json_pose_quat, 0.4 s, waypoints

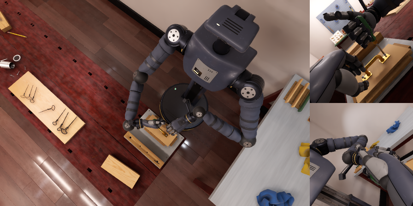R 394 -34 1066, -99 8 9, 9 100 2, 0, tips 67 94 80, 23 50 70, 5 49 70, -12 44 68, -29 47 62. L 412 49 967, 35 -13 -93, -87 32 -38, 21, tips 14 -29 124, 21 -65 125, 4 -65 125, -12 -65 122, -28 -67 109. Base. Camera 601 64 2089, -21 -17 -96, -65 76 1
{"right": {"position": [0.394, -0.034, 1.066], "rotation": [0.739, -0.021, -0.672, -0.039], "gripper": 0.000, "thumb": [0.067, 0.094, 0.080], "index": [0.023, 0.050, 0.070], "middle": [0.005, 0.049, 0.070], "ring": [-0.012, 0.044, 0.068], "little": [-0.029, 0.047, 0.062]}, "left": {"position": [0.412, 0.049, 0.967], "rotation": [0.108, -0.563, 0.804, -0.158], "gripper": 0.021, "thumb": [0.014, -0.029, 0.124], "index": [0.021, -0.065, 0.125], "middle": [0.004, -0.065, 0.125], "ring": [-0.012, -0.065, 0.122], "little": [-0.028, -0.067, 0.109]}, "base": [0.000, 0.000, 0.000]}

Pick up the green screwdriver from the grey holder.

{"right": {"position": [0.406, -0.009, 1.062], "rotation": [0.722, -0.154, -0.649, -0.183], "thumb": [0.065, 0.095, 0.080], "index": [0.022, 0.050, 0.067], "middle": [0.005, 0.049, 0.067], "ring": [-0.012, 0.044, 0.065], "little": [-0.029, 0.047, 0.063]}, "left": {"position": [0.413, 0.048, 0.967], "thumb": [0.015, -0.030, 0.124], "index": [0.021, -0.064, 0.125], "middle": [0.004, -0.064, 0.125], "ring": [-0.012, -0.065, 0.121], "little": [-0.028, -0.066, 0.109]}}
